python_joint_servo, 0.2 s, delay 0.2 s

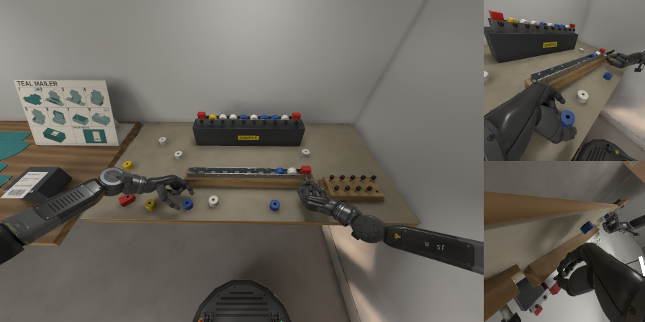R joints 48 74 -90 117 -73 -20 28, 457 -245 63, 100 3 -6, -5 91 -41, 6, tips 15 35 124, 23 56 125, 6 55 125, -10 43 56, -22 42 51. L joints 40 62 -59 92 128 -47 -20, 410 206 41, -38 -64 -67, -86 51 0, 35, tips 15 -12 124, 15 -81 125, 7 -43 74, -10 -40 66, -22 -39 60. Torso joints 295. Base. Head 0 45. Camera 91 0 585, 68 0 -73, 0 -100 0
right.servo_j([0.839, 1.286, -1.577, 2.038, -1.279, -0.349, 0.496])
right.gripper.move(0.006)
right.move_thumb(0.015, 0.035, 0.124)
right.move_index(0.023, 0.056, 0.125)
right.move_middle(0.006, 0.055, 0.125)
right.move_ring(-0.010, 0.043, 0.056)
right.move_little(-0.022, 0.042, 0.051)
left.servo_j([0.706, 1.090, -1.034, 1.607, 2.227, -0.825, -0.348])
left.gripper.move(0.035)
left.move_thumb(0.015, -0.012, 0.124)
left.move_index(0.015, -0.081, 0.125)
left.move_middle(0.007, -0.043, 0.074)
left.move_ring(-0.010, -0.040, 0.066)
left.move_little(-0.022, -0.039, 0.060)
torso.move(0.295)
base.move(0.000, 0.000, 0.000)
head.move(-0.001, 0.783)

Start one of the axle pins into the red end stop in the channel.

right.servo_j([0.850, 1.264, -1.564, 2.007, -1.278, -0.327, 0.509])
right.gripper.move(0.000)
right.move_thumb(0.016, 0.052, 0.118)
right.move_index(0.021, 0.046, 0.121)
right.move_middle(0.006, 0.048, 0.122)
left.servo_j([0.707, 1.089, -1.034, 1.606, 2.227, -0.826, -0.348])
